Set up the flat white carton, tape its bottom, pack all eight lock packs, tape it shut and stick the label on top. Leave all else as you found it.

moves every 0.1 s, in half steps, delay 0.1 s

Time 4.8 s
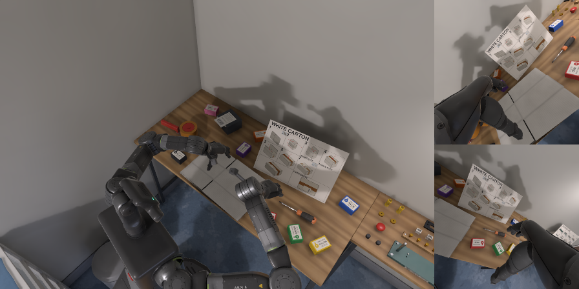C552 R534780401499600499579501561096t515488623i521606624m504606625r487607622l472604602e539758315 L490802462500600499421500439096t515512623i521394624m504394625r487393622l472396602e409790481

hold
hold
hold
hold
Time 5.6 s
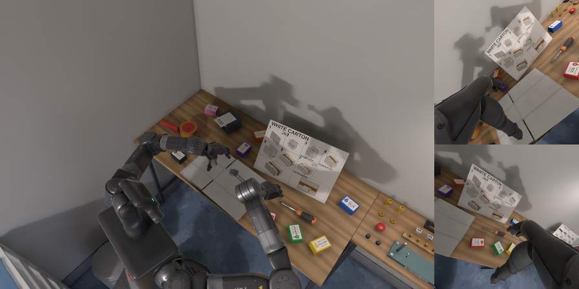C552 R533780400499600500579501561096t515488623i521606624m504606625r487607622l472604602e539758314 L489801460500600500421500439096t515512623i521394624m504394625r487393622l472396602e410790481

Lt550458495i502483492m500486497r499491497l499498499
Lt558429477i504469479m500466488r498484494l495492495
Lt533413458i505471478m500466485r496471483l491486489
Lt493423456m500473483l491486486
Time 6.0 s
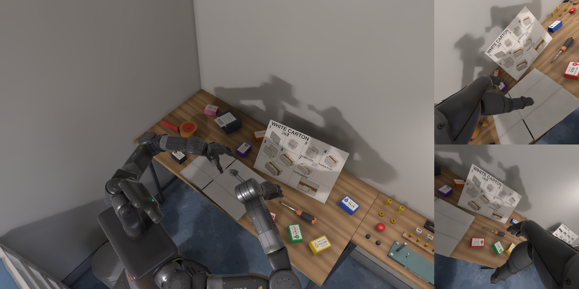C552 R534780400499600500579501561096t515488623i521606624m504606625r487607622l472604602e539758314 L490801460500600500421500439064t580443602i525368609m504362615r485375614l467388597e410790481

Lt477454473i502491491m500486488r498486489l494491490
Li501495494m501492492r499491491l497496495
Lt490494498r499493493l498497496
Rt501500500i500501500 Li500496495m500499498
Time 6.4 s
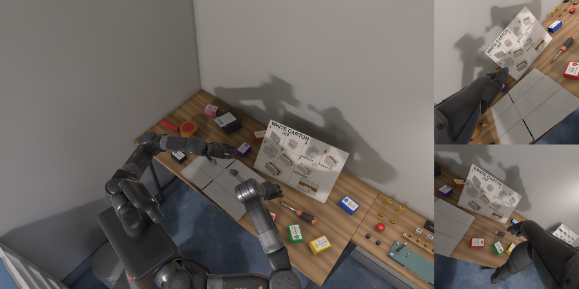C552 R533780399499600500579501561096t515488623i521606624m504606625r487607622l472604602e539758314 L489801460500600500421500439029t558398576i526362603m504347603r483358601l462381591e410790481

Rt520512503i501507497m500504500r500501500
Rt550542495i502517492m500514497r499509497l499502499
Rt558571477i504531479m500534488r498516493l495508495 Lt500500499i501496495
Rt533587458i504529478m500533485r496529483l491514489
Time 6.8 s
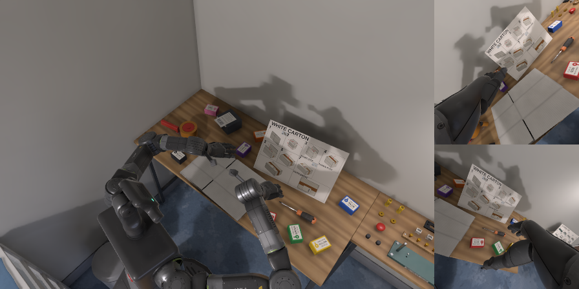C552 R533780399499600500579501561082t565526619i523622616m504624622r487616619l470607601e539758314 L490801460500600500421500439028t555396575i526360602m504347602r483355597l461381590e410790481

Rt493577456m501527483l491514486
Ri502509491r497519485l494509490
Rt480519490i501505494m500508492r499509491 Li500497496
Rt490506498r499505494l498503496
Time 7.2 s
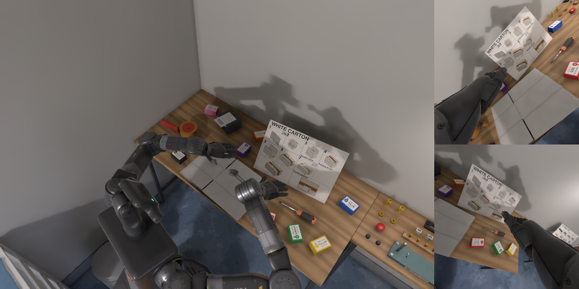C552 R533780400499600500579501561028t560602575i526638603m505651605r483643600l462619591e539758314 L489801460500600500421500439028t556396574i527360601m504347602r483355597l461381590e410790481

Ri501504495
R497498500502500501500t498501500m500501499r500501499
R494500501502502504500t499500500
R489504505505504511500i500504495
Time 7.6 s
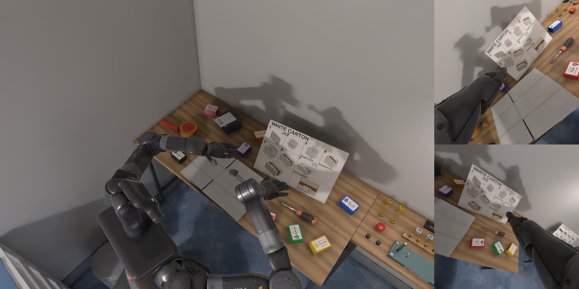C552 R533780400498600500580501561028t555604575i526639602m504653602r482645597l461619590e539758314 L489801460500600500421500439028t556396574i526360601m504347602r483355597l461381590e410790481

R483506507507506515500
R477508511509508521500e500504500
R473508513511510525500e500502500
R468510517514514532500e500508500
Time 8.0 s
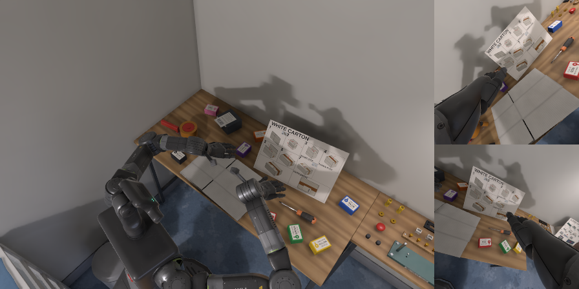C552 R530782402488599505582507557028t555604575i526640601m504653602r483645598l461619590e539759314 L489801460500600500421500439028t556396574i526360601m504347602r483355597l461381590e410790481

R462508519515516538500e503510500 Ll499497497
R458510521515520545500e502510501
R454504523516524550500e502514501
R451502524515528558500e501512498 Ll500498497
